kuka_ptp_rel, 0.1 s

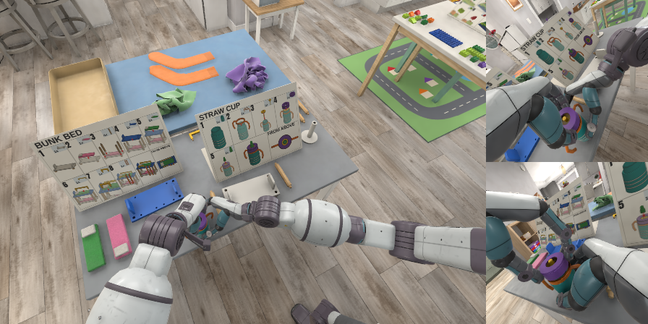R joints 15 20 -34 101 -153 27 -117, 599 72 49, 15 85 -50, 99 -17 -1, 52, tips 22 19 153, 29 91 155, 6 92 155. L joints 53 45 -64 110 53 -55 5, 595 73 117, 0 2 -100, -61 80 1, 49, tips 22 -22 153, 30 -92 154, 5 -92 154. Torso joints 554. Camera 312 146 896, 38 -37 -85, -69 -73 1

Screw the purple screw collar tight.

R: PTP_REL {A1 0.00, A2 0.03, A3 -0.01, A4 -0.01, A5 0.05, A6 -0.03, A7 0.00}
R: GRIP(37.7)
L: PTP_REL {A1 1.68, A2 -0.49, A3 -0.95, A4 -2.39, A5 7.59, A6 -0.89, A7 -11.31}
L: GRIP(34.3)
